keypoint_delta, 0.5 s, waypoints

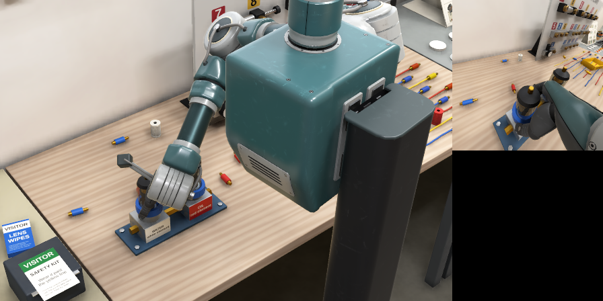R -157 1050 1109, -42 90 15, 34 -1 94, 53, tips 17 12 125, 24 81 126, 6 81 126, -10 43 56, -22 42 51. Base. Camera 1136, 0 63 78, 100 -1 0

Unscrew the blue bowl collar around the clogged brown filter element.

R492477502510507485520507509t500493500i500507500m500507500r500500502l500499502
